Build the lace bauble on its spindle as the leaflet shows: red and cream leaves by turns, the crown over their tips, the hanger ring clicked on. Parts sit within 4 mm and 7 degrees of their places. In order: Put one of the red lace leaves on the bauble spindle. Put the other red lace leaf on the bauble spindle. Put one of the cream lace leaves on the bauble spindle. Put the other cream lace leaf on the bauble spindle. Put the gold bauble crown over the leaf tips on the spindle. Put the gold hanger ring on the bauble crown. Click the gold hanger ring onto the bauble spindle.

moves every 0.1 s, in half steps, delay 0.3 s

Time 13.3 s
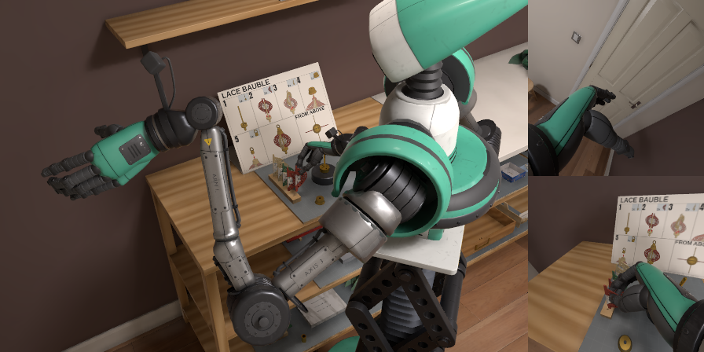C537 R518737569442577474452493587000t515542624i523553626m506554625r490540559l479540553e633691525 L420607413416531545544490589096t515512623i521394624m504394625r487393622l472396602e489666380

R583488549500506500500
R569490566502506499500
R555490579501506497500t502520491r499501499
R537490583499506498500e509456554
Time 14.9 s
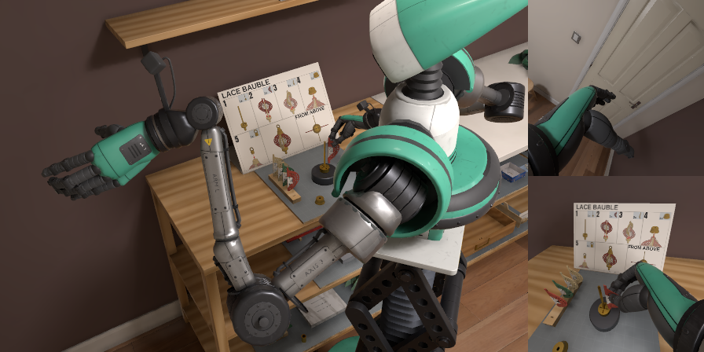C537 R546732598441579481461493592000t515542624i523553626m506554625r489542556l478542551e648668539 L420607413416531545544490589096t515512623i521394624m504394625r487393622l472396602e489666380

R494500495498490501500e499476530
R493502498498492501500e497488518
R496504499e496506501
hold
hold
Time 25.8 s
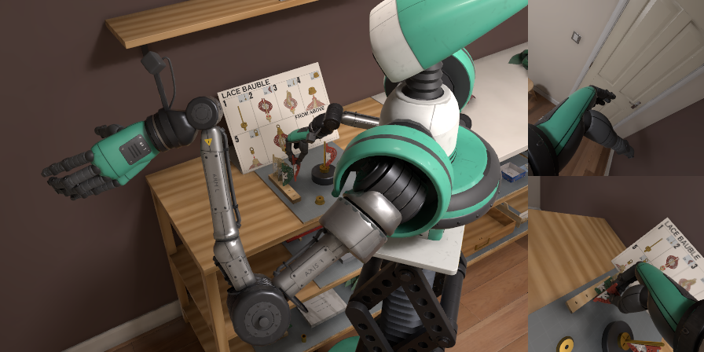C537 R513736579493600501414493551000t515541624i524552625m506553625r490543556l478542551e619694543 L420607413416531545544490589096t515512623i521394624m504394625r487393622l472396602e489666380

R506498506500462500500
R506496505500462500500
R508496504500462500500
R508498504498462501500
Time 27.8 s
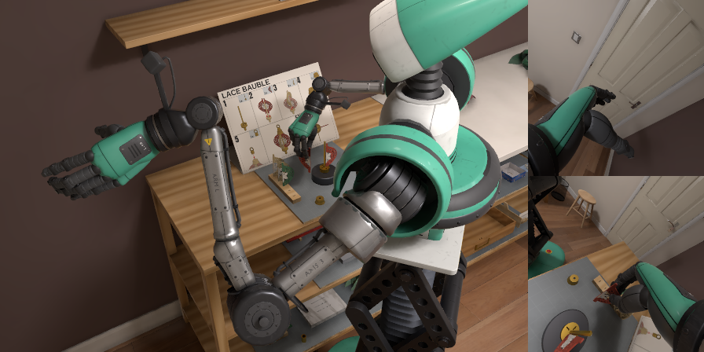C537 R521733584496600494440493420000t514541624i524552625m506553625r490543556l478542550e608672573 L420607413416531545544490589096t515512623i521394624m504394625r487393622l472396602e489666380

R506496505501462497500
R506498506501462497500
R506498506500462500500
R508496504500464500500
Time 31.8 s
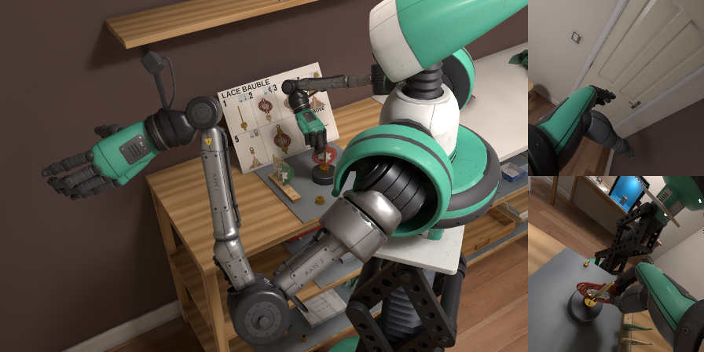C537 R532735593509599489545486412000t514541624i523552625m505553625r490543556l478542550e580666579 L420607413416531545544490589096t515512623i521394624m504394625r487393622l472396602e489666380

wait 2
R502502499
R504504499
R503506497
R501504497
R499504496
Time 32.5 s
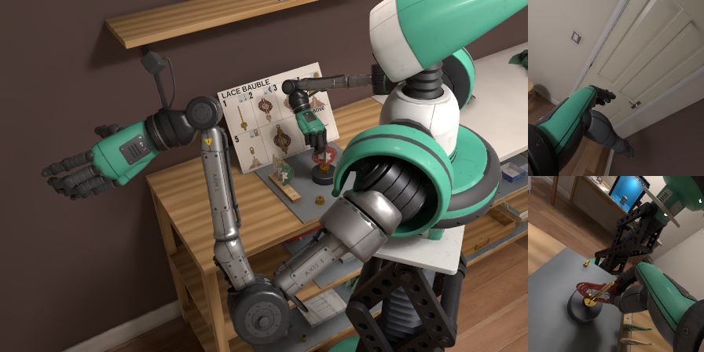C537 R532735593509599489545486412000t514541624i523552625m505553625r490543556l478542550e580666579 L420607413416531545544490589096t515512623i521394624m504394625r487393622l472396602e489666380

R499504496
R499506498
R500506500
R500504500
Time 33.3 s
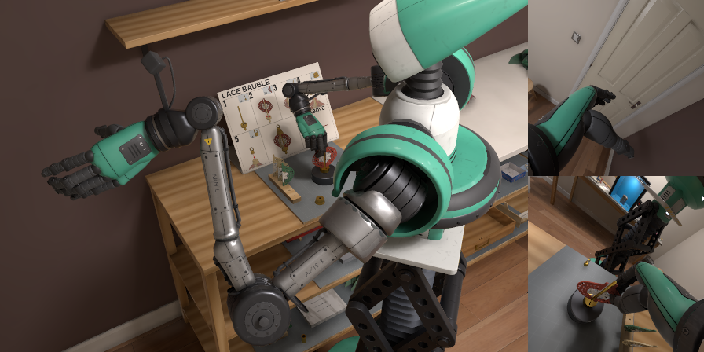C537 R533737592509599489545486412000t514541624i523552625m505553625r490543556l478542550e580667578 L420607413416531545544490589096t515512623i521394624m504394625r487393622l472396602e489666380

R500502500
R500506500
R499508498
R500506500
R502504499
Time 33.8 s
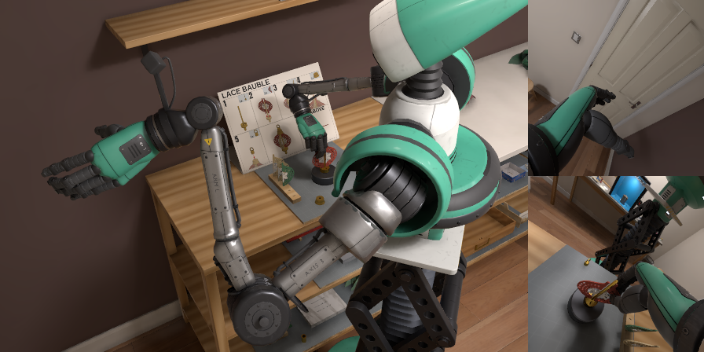C537 R533738592509599489545486412000t514541624i523552625m505553625r490543556l478542550e580667578 L420607413416531545544490589096t515512623i521394624m504394625r487393622l472396602e489666380

R500502500t502514495i499493497m500494498
Rt501505498i500497499m500498499
Rt500499500i500501500m500501500
Rt500499500i499501500
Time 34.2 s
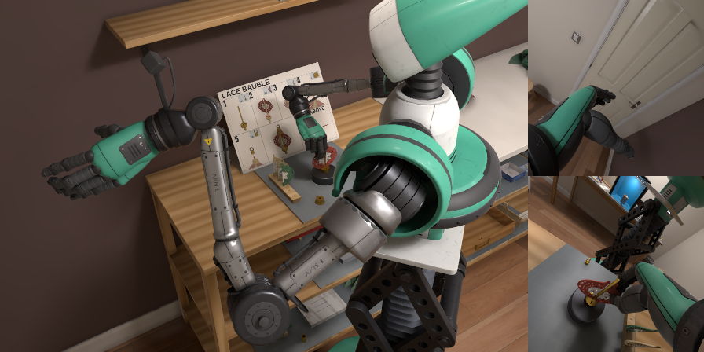C537 R533740592509599489545486412000t514541624i523552625m505553625r490543556l478542550e580668578 L420607413416531545544490589096t515512623i521394624m504394625r487393622l472396602e489666380

Rt500498500i500502500m500502500
Rt500498500i500502500m500502500
Rt500495500i500506500m500505500r500499501l500499501
Rt501495500i500506500r500499502l501497503
Rm501504500r500498506l500499504
R500500500r500499504l501499503
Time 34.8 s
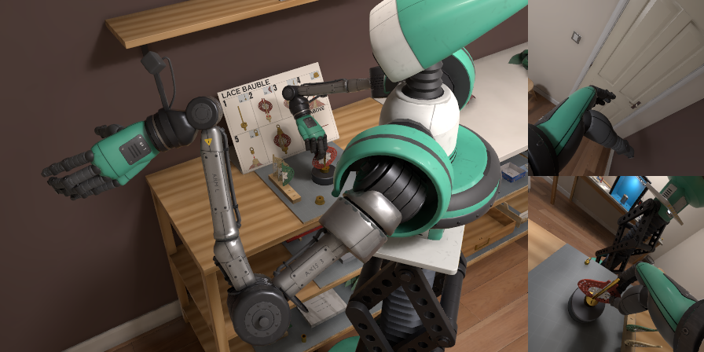C537 R533740592509599489545486412002t513538624i523554625m505555625r490543556l478542550e579668578 L420607413416531545544490589096t515512623i521394624m504394625r487393622l472396602e489666380

Ri501501500l501500506
Rr501498503
Rr500498503
Rr500499503l500500502
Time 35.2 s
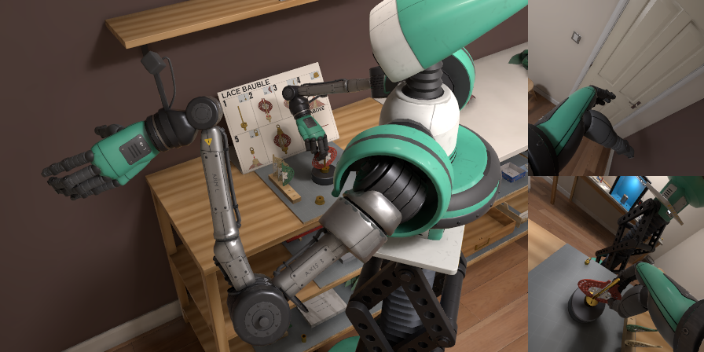C537 R533740592509599489545486412012t514533624i523560625m506560625r490541561l478540554e579668578 L420607413416531545544490589096t515512623i521394624m504394625r487393622l472396602e489666380

hold
Rr500501501
Rr500501501
Rr500501501e500510494
Rr500500501
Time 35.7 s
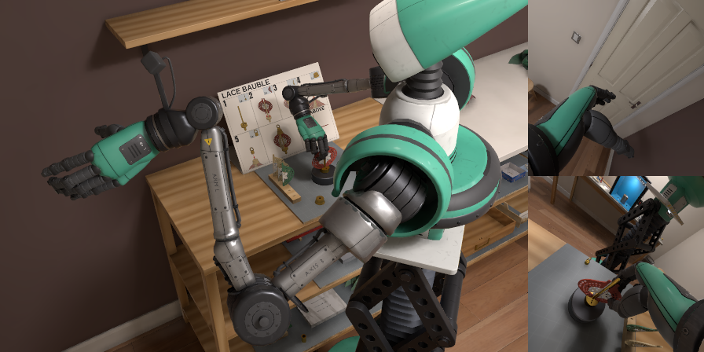C537 R533740592509599489545486412013t514533624i524560625m506560625r490539564l478539559e579668578 L420607413416531545544490589096t515512623i521394624m504394625r487393622l472396602e489666380

R499496498r500500501e502514493
R497486499e501510496
R494476500500502500500e502502499
R488466502500504500500e501492504
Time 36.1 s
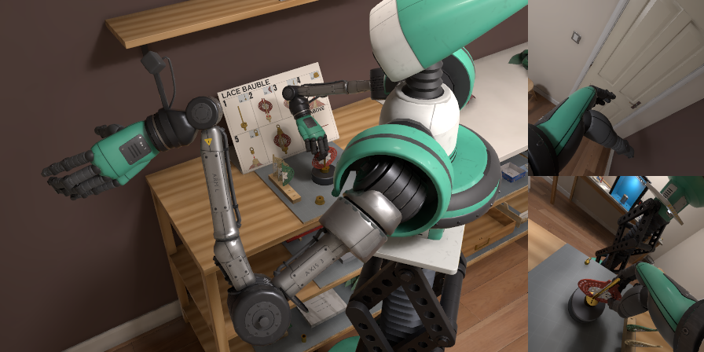C537 R533740592509599489545486412013t514533624i524560625m506560625r490540565l479539560e579669577 L420607413416531545544490589096t515512623i521394624m504394625r487393622l472396602e489666380

R487472500501512497500
R489480499501524496500
R489490499501532496500
R492498501503534495500
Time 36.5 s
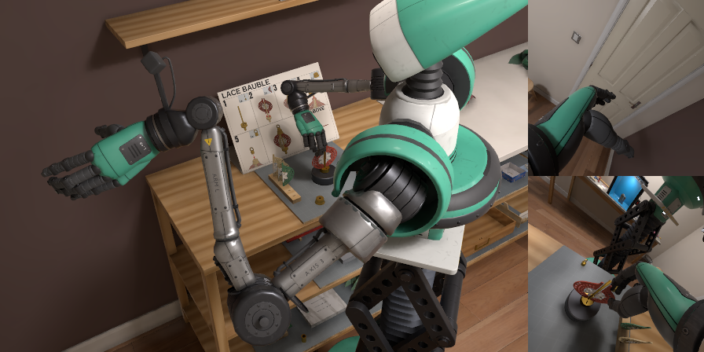C537 R531734592509599489542486410013t514533624i524560625m506560625r490540566l479539560e580670577 L420607413416531545544490589096t515512623i521394624m504394625r487393622l472396602e489666380

R492500501503536495500
R492500501501538496500
R490500501500538494500
R490500501500536494500
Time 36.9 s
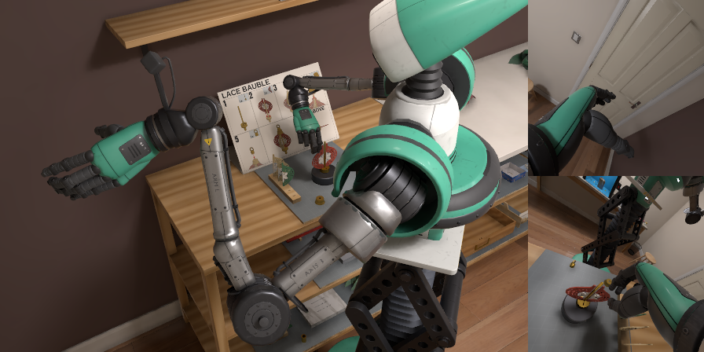C537 R529733592510599488520486403013t514533624i524560625m506560625r490540566l479539560e581669577 L420607413416531545544490589096t515512623i521394624m504394625r487393622l472396602e489666380

R492500501501536496500
R492500501501536496500
R492500501500538494500
R492500501498538494500
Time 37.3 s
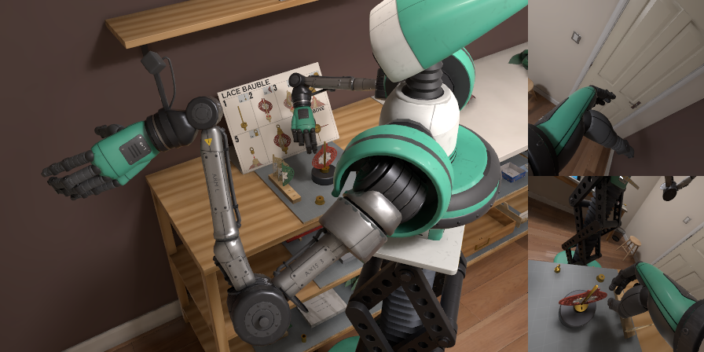C537 R526733592511598486491487401013t514533624i524560625m506560625r490540566l479539560e583670577 L420607413416531545544490589096t515512623i521394624m504394625r487393622l472396602e489666380

R492500501498536494500
R492500501498536494500
R492500501499538496500e528494504
R492500502497538497500e530492503
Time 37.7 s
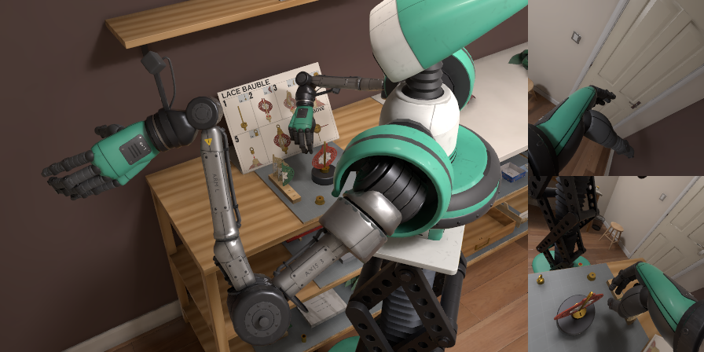C537 R524733592511598482463487408013t514533624i524560625m506560625r490540566l479539560e588671577 L420607413416531545544490589096t515512623i521394624m504394625r487393622l472396602e489666380

R492500502496536495500
R492502501496536495500
R492500501497536497500
R492500502497538497500
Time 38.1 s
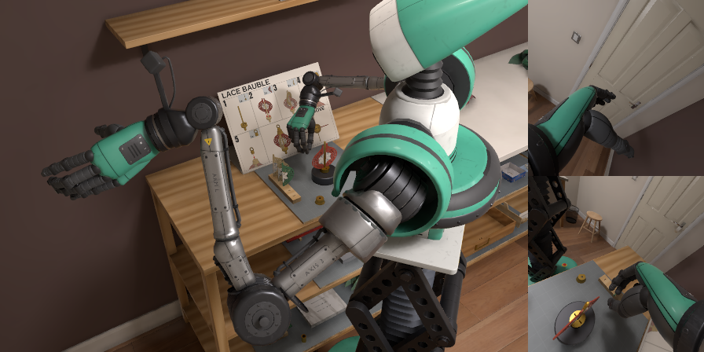C537 R523733592510597477438488422013t514533624i524560625m506560625r490540566l479539560e594670577 L420607413416531545544490589096t515512623i521394624m504394625r487393622l472396602e489666380

R492500501494538495500
R494502500494536495500
R494500500495536497500
R492500501495538497500
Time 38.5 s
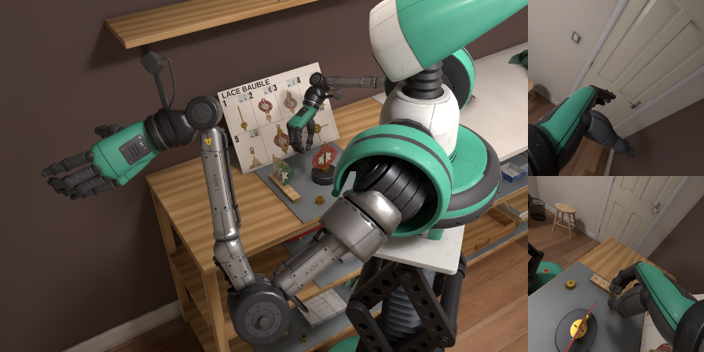C537 R521733592506596473419489443013t514533624i524560625m506560625r490540566l479539560e600669577 L420607413416531545544490589096t515512623i521394624m504394625r487393622l472396602e489666380

R492500501495538497500
R494500500496536499500
R494500500494536500500e530480501
R494502500493536498500
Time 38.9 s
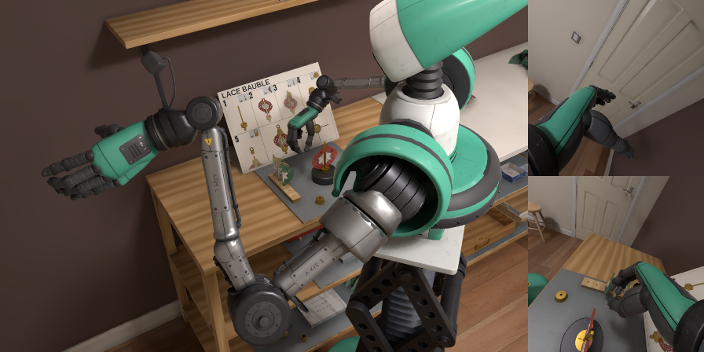C537 R519733592501595468406490469013t514533624i524560625m506560625r490540566l479539560e607668576 L420607413416531545544490589096t515512623i521394624m504394625r487393622l472396602e489666380

R494502500493536498500
R492500501494538500500
R492500501494538500500
R494500500494536502500
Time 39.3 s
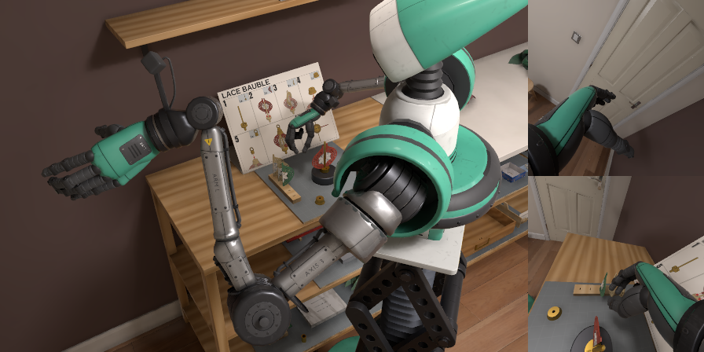C537 R517734592493593464401491496013t514533624i524560625m506560625r490540566l479539560e613664576 L420607413416531545544490589096t515512623i521394624m504394625r487393622l472396602e489666380

R493502498494536502500
R493500498494536500500
R493502498494538500500
R493502498494538502500
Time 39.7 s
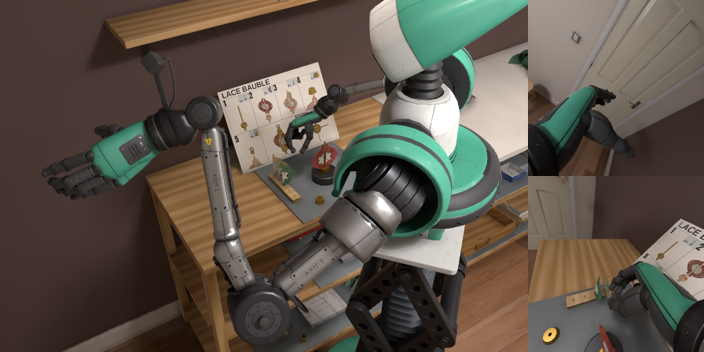C537 R515734592482591464403491525013t514533624i524560625m506560625r490540566l479539560e618660576 L420607413416531545544490589096t515512623i521394624m504394625r487393622l472396602e489666380

R496502499496532501500
R496500501496520501500
R495498497497514503500e495486506
R499500496496514501500
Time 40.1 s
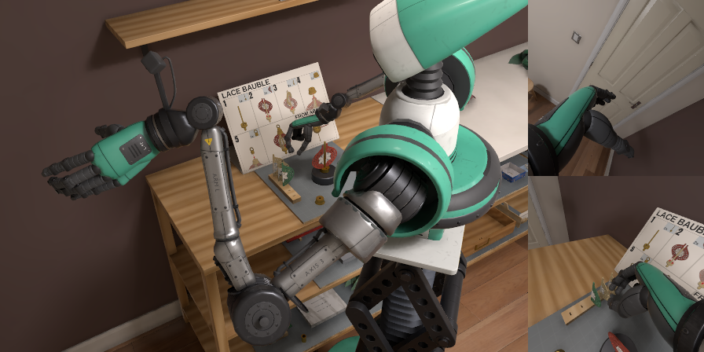C537 R513734592472590466414492550013t514533624i524560625m506560625r490540566l479539560e617649580 L420607413416531545544490589096t515512623i521394624m504394625r487393622l472396602e489666380

R497498497496514501500
R498500501498516501500
R496498501499524503500
R496500501497532503500
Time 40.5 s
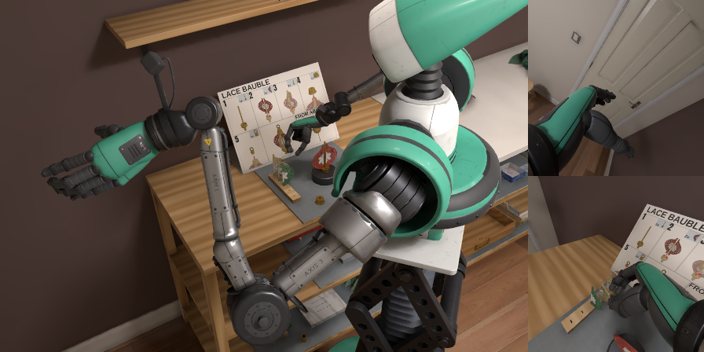C537 R512734592467589468420492560013t514533624i524560625m506560625r490540566l479539560e615644582 L420607413416531545544490589096t515512623i521394624m504394625r487393622l472396602e489666380

R494500502495536504500
R492500501495536506500
R491506499497530505500
R488512495499524503500
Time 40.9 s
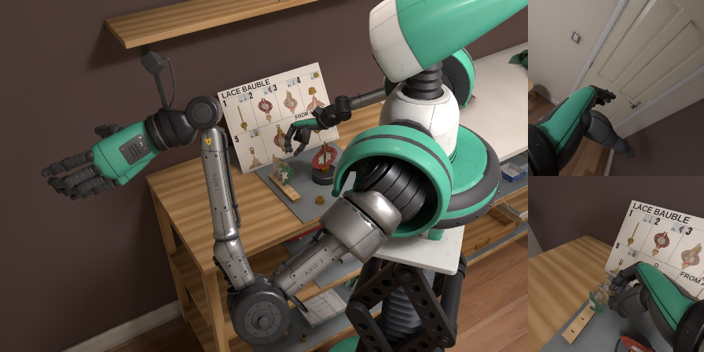C537 R511734592460587473433493574013t514533624i524560625m506560625r490540566l479539560e623660573 L420607413416531545544490589096t515512623i521394624m504394625r487393622l472396602e489666380

R491510497498514501500
hold
hold
hold
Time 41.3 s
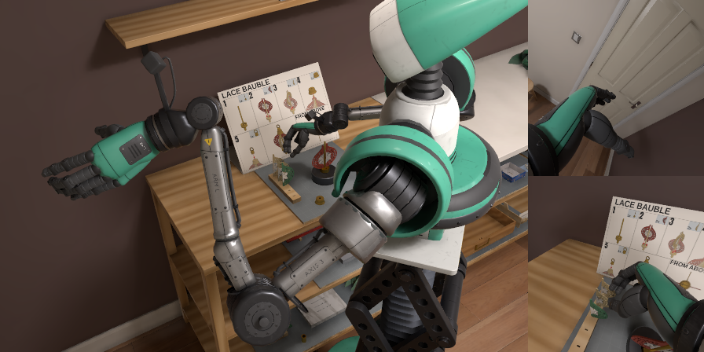C537 R509736592453586480450493587013t514533624i524560625m506560625r490540566l479539560e625678559 L420607413416531545544490589096t515512623i521394624m504394625r487393622l472396602e489666380

R497506499
R495510497
R495506497
hold
hold
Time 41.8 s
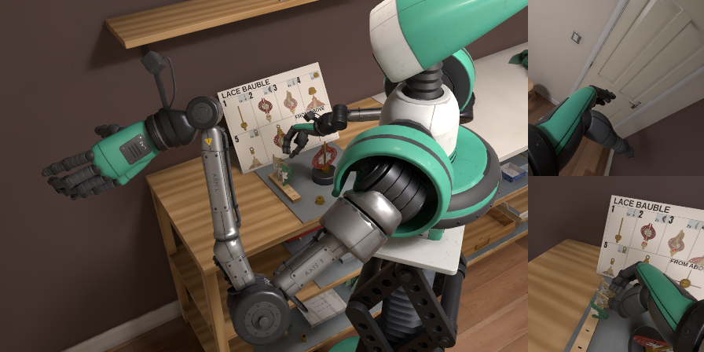C537 R508736592453586480451493587013t514533624i524560625m506560625r490540566l479539560e624680558 L420607413416531545544490589096t515512623i521394624m504394625r487393622l472396602e489666380

hold
hold
R496508499
R491516497
R486522496
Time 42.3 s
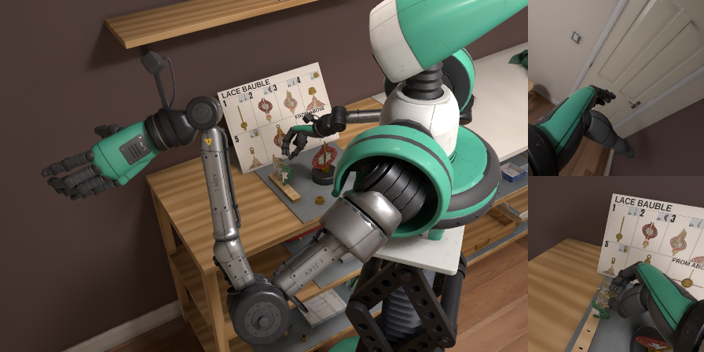C537 R508737591453586480451493587013t514533624i524560625m506560625r490540566l479539560e623681558 L420607413416531545544490589096t515512623i521394624m504394625r487393622l472396602e489666380

R486526496
R486522496
R488520495500502500500
R491514499
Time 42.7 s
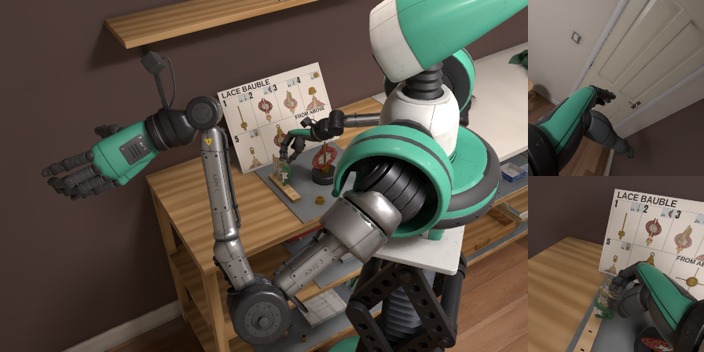C537 R505741591453586480451494587013t514533624i524560625m506560625r490540566l479539560e621683557 L420607413416531545544490589096t515512623i521394624m504394625r487393622l472396602e489666380

R495512497
hold
hold
hold
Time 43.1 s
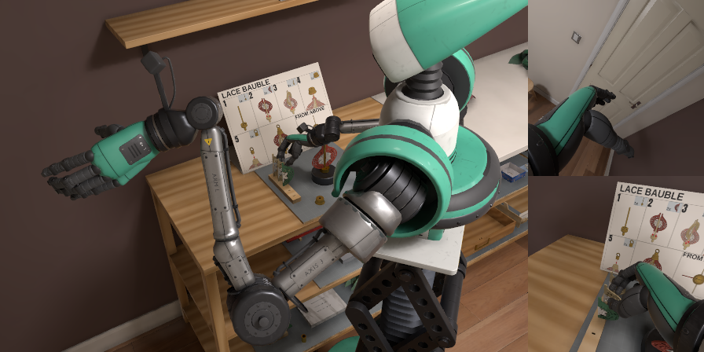C537 R503745590453586480452494587013t514533624i524560625m506560625r490540566l479539560e618687555 L420607413416531545544490589096t515512623i521394624m504394625r487393622l472396602e489666380

R500500500t501504500i500496500m500496500
hold
Ri500496500m500496500
Rt500503500i500496500m500496500
Rt500503500i500496500m500496500
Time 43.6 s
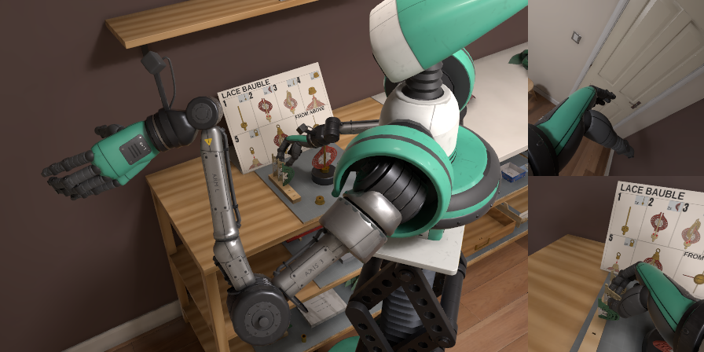C537 R503746590453586480452493587011t515533624i524560625m506560625r490540566l479539560e617687555 L420607413416531545544490589096t515512623i521394624m504394625r487393622l472396602e489666380

Ri500495500m500496500
Rt500503500i500496500m500496500
Rt500503499i499499499m500499499
Rt501511496i498496498m500496497r500501498l500500498
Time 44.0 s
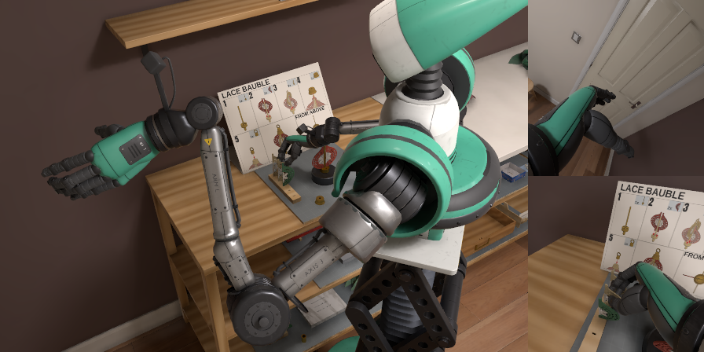C537 R503746590453586480452493587002t515538624i524555625m506554625r490540566l479539560e617687555 L420607413416531545544490589096t515512623i521394624m504394625r487393622l472396602e489666380

Rt502519492i498493496m499493495r500500497l501500497
Rt502519492i498491496m499491495
Ri498490496r500500497l501501497
Rr500500497
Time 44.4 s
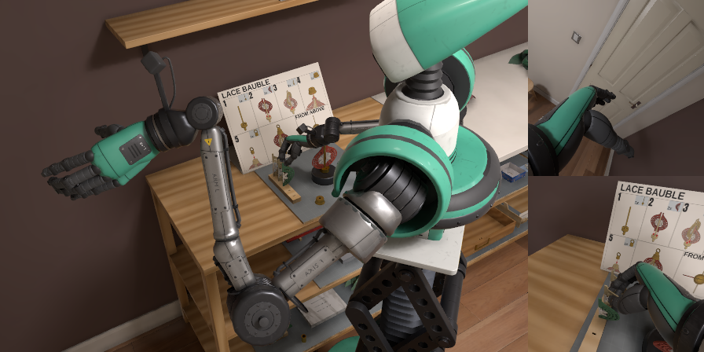C537 R503746590453586480452493587000t515539624i524553625m506553625r490540566l478539559e617687555 L420607413416531545544490589096t515512623i521394624m504394625r487393622l472396602e489666380

Rl500500498
Rr500500497l500500498
hold
R500498500r500501497l500501498e497516478
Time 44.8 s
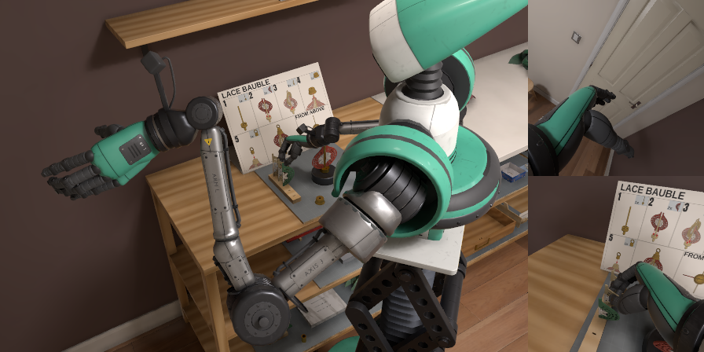C537 R503746590453586480452493587000t515540623i524552625m506552624r490540561l479540555e617687555 L420607413416531545544490589096t515512623i521394624m504394625r487393622l472396602e489666380

Re494530460
Re490532457
R502498499r500501498l500501498e490524463
R500492500e496512480
R501484502
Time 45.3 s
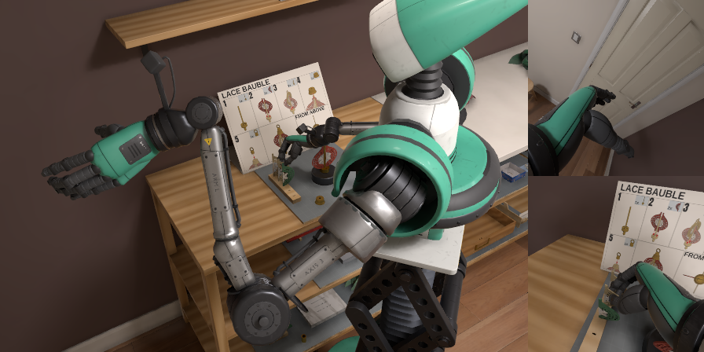C537 R503746590452586480452494587000t515540623i524552625m506552624r490541558l479541553e617690550 L420607413416531545544490589096t515512623i521394624m504394625r487393622l472396602e489666380

R503472501r499502499
R507462502500498500500
R512460505500492500500
R516464510502482499500
